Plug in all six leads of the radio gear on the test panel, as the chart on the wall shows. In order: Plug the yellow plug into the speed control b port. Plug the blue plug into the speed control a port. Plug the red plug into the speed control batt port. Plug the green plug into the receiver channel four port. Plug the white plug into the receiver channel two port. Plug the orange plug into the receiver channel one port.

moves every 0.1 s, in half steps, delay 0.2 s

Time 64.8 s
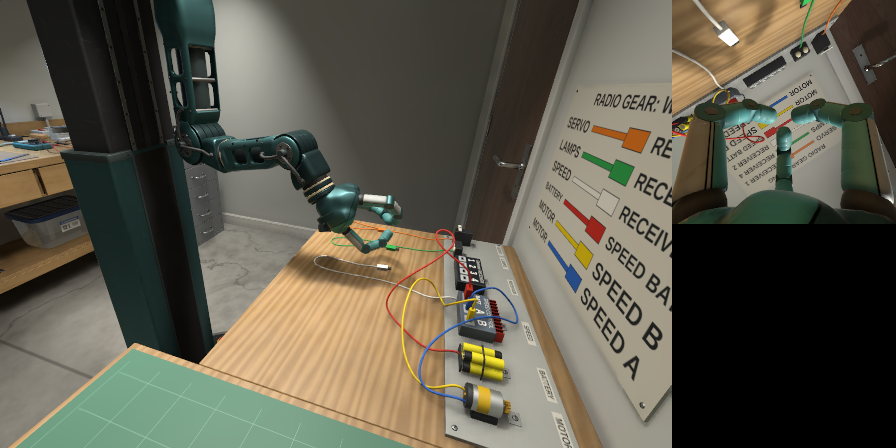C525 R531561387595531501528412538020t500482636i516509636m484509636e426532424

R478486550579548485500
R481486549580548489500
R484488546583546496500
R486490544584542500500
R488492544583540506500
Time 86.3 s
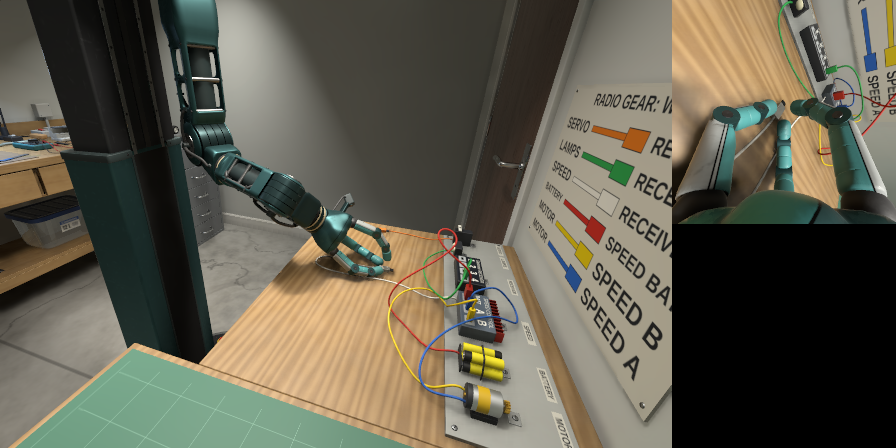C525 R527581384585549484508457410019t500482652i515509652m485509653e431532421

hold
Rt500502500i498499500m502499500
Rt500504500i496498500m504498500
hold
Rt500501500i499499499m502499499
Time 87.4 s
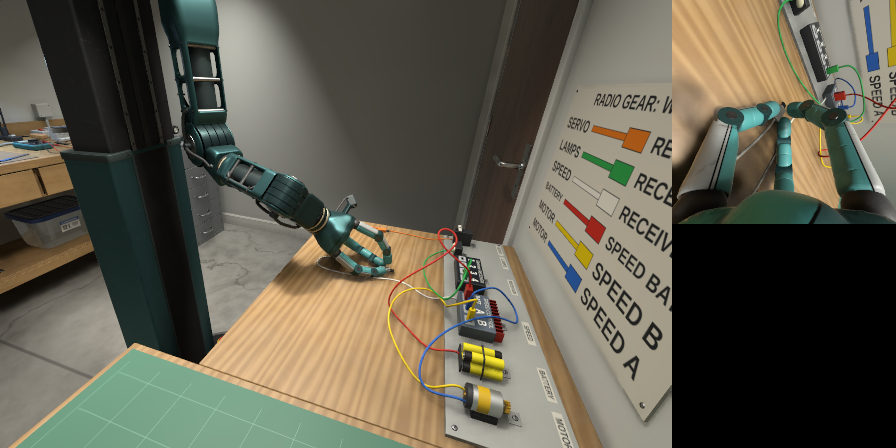C525 R527581384585551484509457410011t500485652i511506651m487507653e431532421

R505480550499502504500
R510484574496502507500
R512490593494502507500
R514494602497502503500
R514496604498502498500
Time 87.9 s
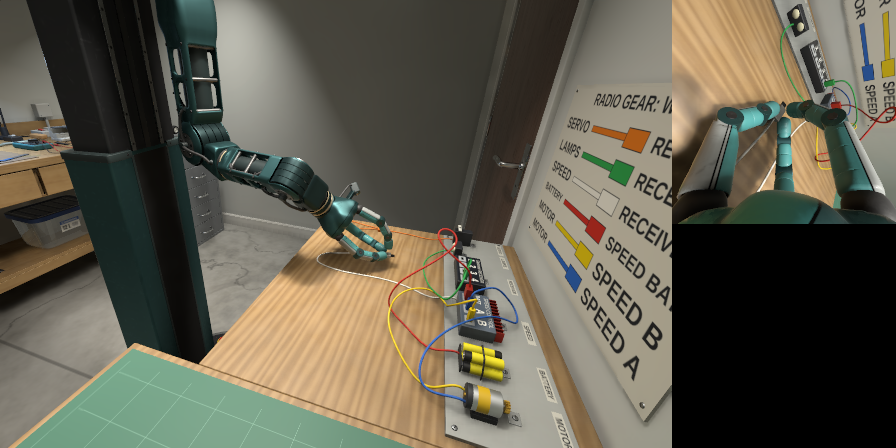C525 R529577394583553482509456411011t500485652i511506651m488507653e427532424

R514500604501500494500
R513502599506498491500
R509508586506498493500
R507510569503498495500
R504514544
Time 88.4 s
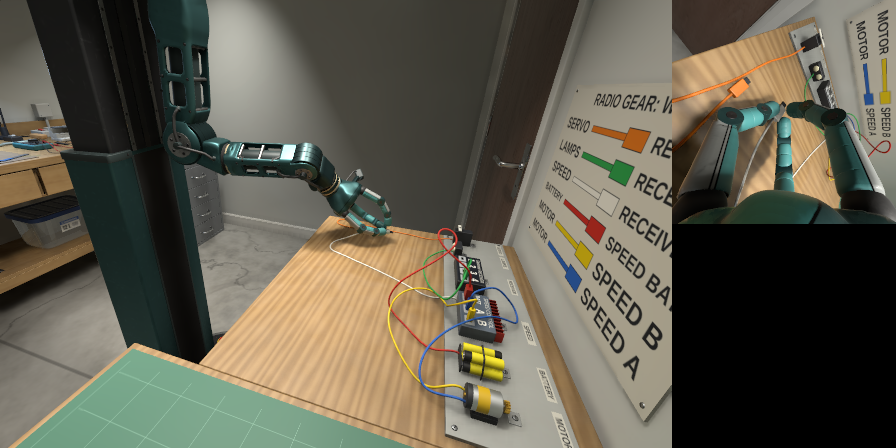C525 R532576421583552480507455411011t500485652i511506651m488507653e420531422

R504516519
R501516506
R500514502
hold
hold
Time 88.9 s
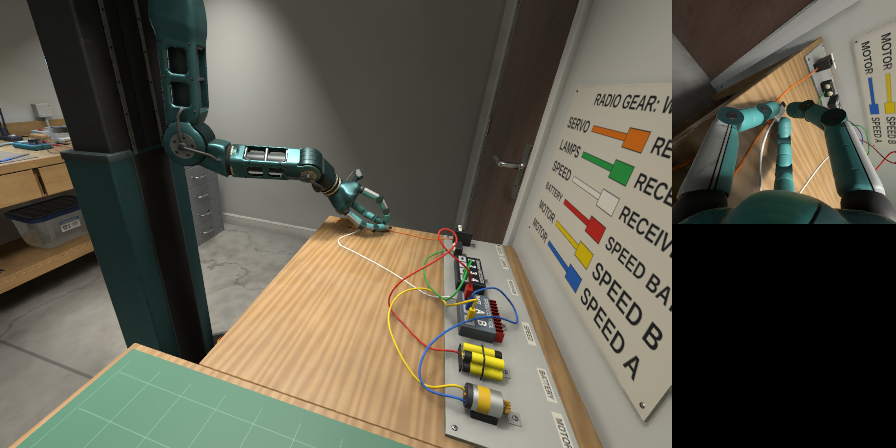C525 R534580431585550481506456410011t500485652i511506651m488507653e421531421

hold
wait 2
Rt500504498i496498498m507496496
Rt500508497i492495496m511494494
Rt500512495i488493493m515491491
Rt500507497i495497498m510494495
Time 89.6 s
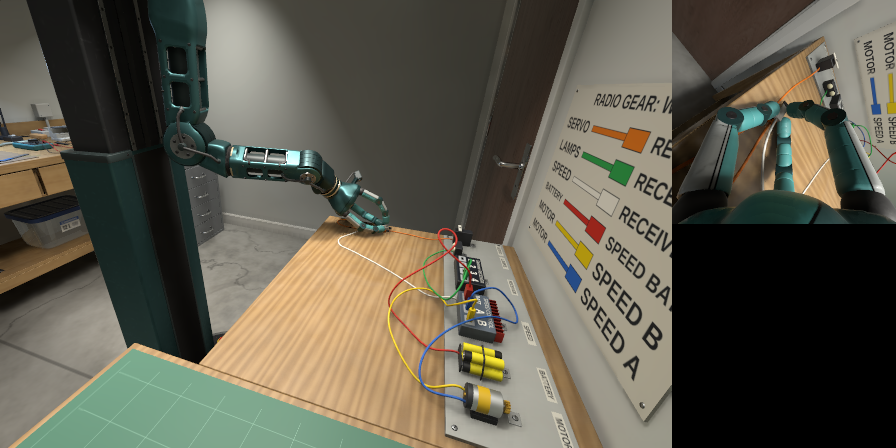C525 R534580431585550482506456410010t500485652i510506651m488507653e421531421

R502494498t500505498i502501501m507496496
R503484497
R504468491491494496500
R507456479476486490500
R511456470454474486500
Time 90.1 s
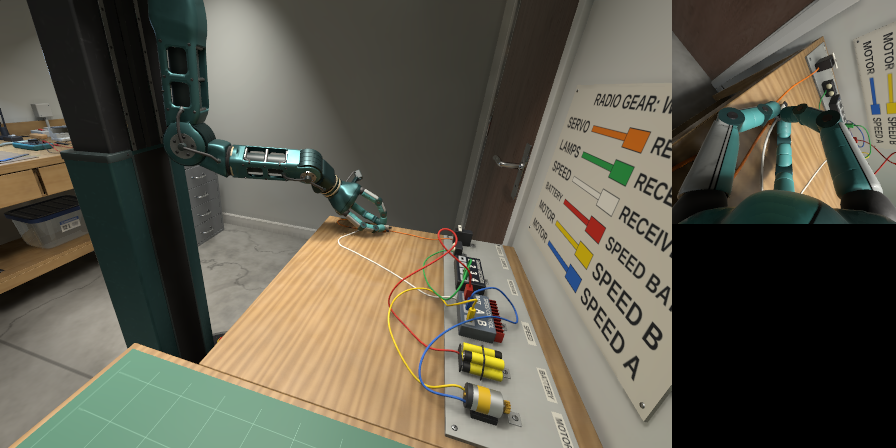C525 R534579431585550482507457410005t500486652i504502648m488507652e421531421

R512464466436464482500
R512474466426458481500
R512480466422456482500
R514484464421456486500t500506497i499500500m508495496
R515486462420456490500t500508496i498499499m510494495
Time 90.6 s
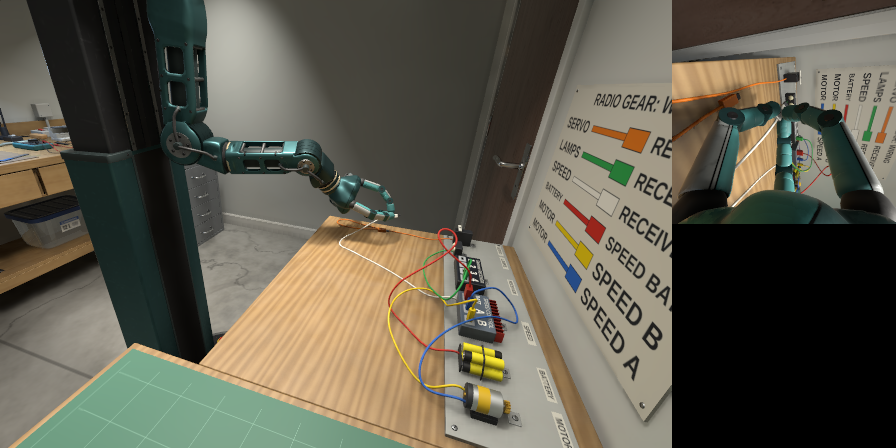C525 R537569423594531488518421441006t500486652i505503649m488507652e420531422

R517486461421454497500t500509496i496498498m511493494
R517486461420454502500t500510495i495497497m513492493
R519486459419456506500t500511494i495497496m515492491
R519490459420458511500t500513494i494497496m517490490
R522490458421458515500
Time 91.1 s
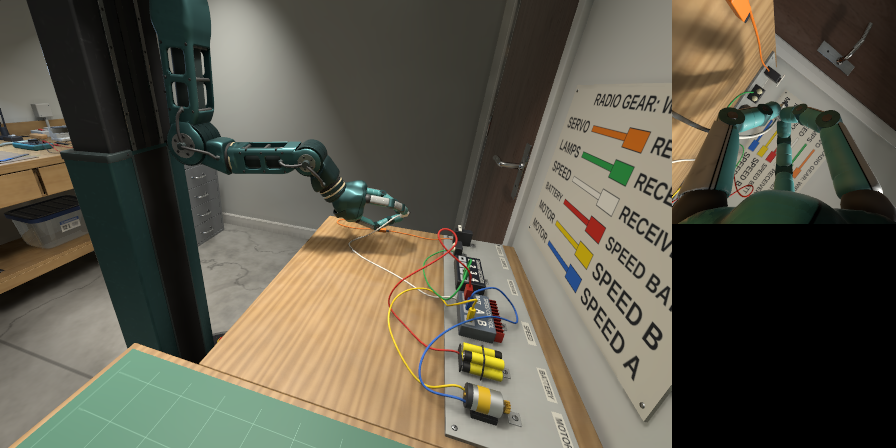C525 R541564413596525513521406525003t500486652i502501647m488507652e426532422

R524492458422458519500
R525494461422460526500
R525496461424464530500
R527498461423466534500
R529500463424468538500
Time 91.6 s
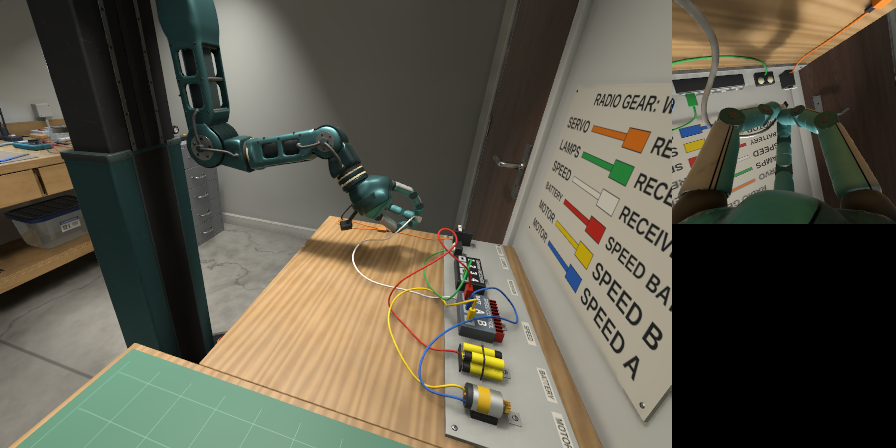C525 R546563403584550521512445582001t500487652i500500646m489507652e436532420

R535504461427470541500
R545512453431474544500
R555520449445482537500
R560526450469492520500
R554526461488498508500
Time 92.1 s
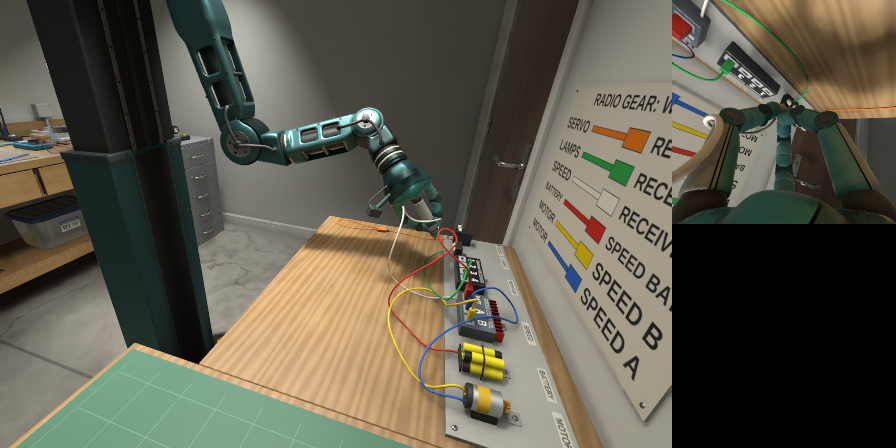C525 R554565391555583496492510599001t500487652i500500646m489507652e456528418

R538520476
R521512490500500498500
R507506497t500511495i499499500m515491492
Rt500509496i501500501m513493493
Rt500507497i503502502m510494495
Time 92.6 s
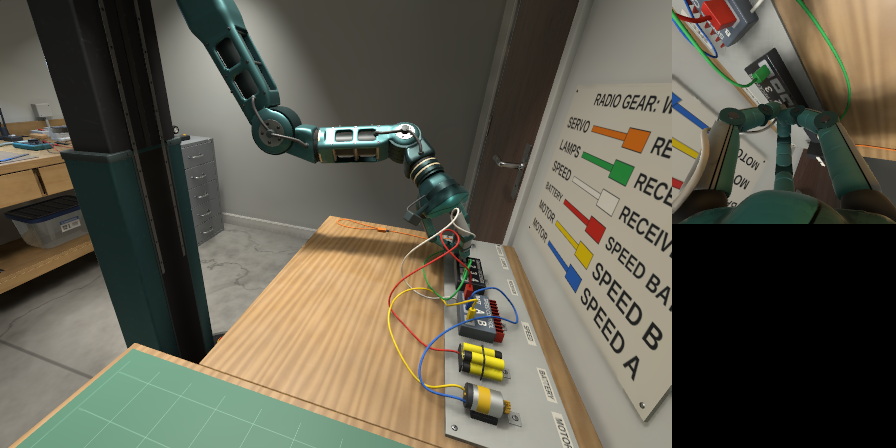C525 R566571383547587486486523596001t500487652i500500646m489507652e470522416

R500500500i504502502m509495495
Rt500507497i503502502
hold
hold
R498502500496500499500
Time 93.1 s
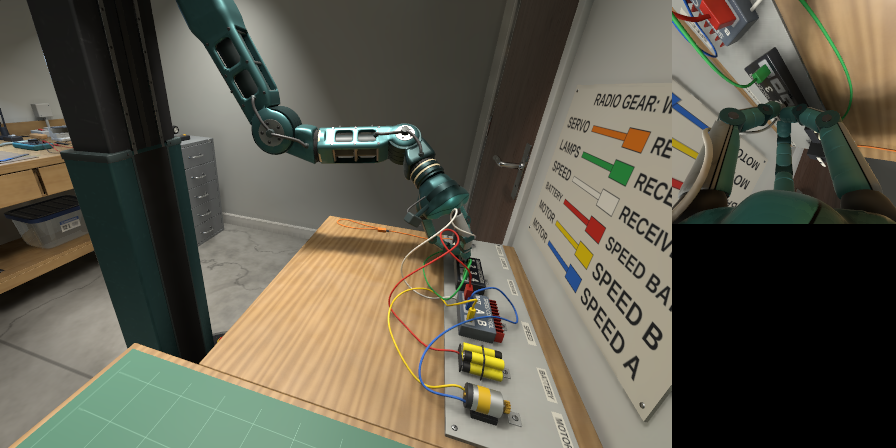C525 R566571382548587486486523596004t500486653i504502648m488507653e470522416

R496504499494500501500
R498506502496500501500
R504506501
R506506501
R506504501
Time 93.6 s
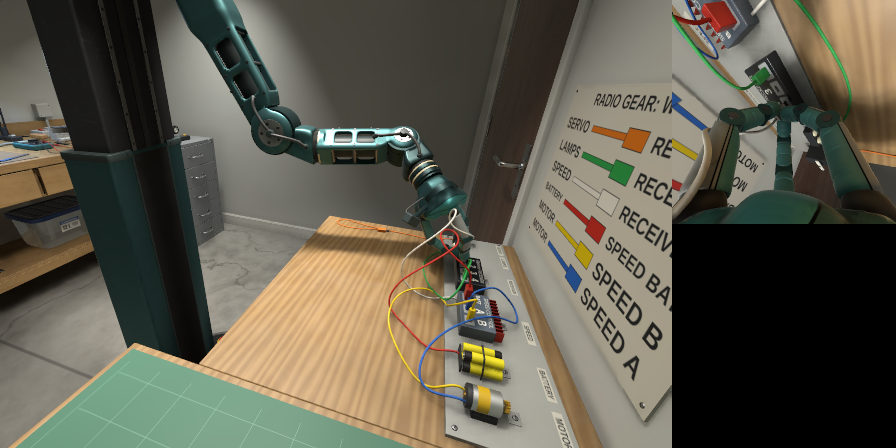C525 R565572382547586483487526596005t500486653i504502648m488507653e470522417

R502504500
R500504500
R498506500i499500500m510494495
R498508500t500509496i498499499m512493494
Rt500510495i496498498m513492493
